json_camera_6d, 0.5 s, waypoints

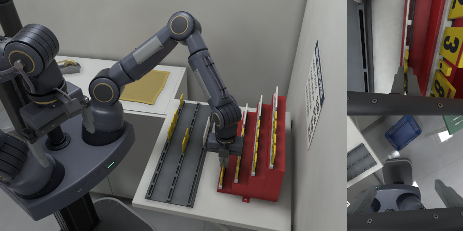R -222 58 713, 5 75 66, -63 54 -56, 110. L 175 166 1181, 6 75 66, 97 12 -22, 4. Base. Camera 978, -6 -75 -66
{"right": {"position": [-0.222, 0.058, 0.713], "rotation": [0.771, 0.390, -0.503, -0.634, 0.537, -0.556], "gripper": 0.110}, "left": {"position": [0.175, 0.166, 1.181], "rotation": [0.246, -0.649, 0.720, 0.968, 0.120, -0.222], "gripper": 0.004}, "base": [0.000, 0.000, 0.000]}

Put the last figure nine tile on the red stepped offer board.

{"right": {"position": [-0.222, 0.058, 0.713], "rotation": [0.771, 0.389, -0.504, -0.634, 0.538, -0.556], "gripper": 0.110}, "left": {"position": [0.175, 0.168, 1.182], "rotation": [0.247, -0.649, 0.719, 0.967, 0.120, -0.223], "gripper": 0.032}, "base": [0.000, 0.000, 0.000]}
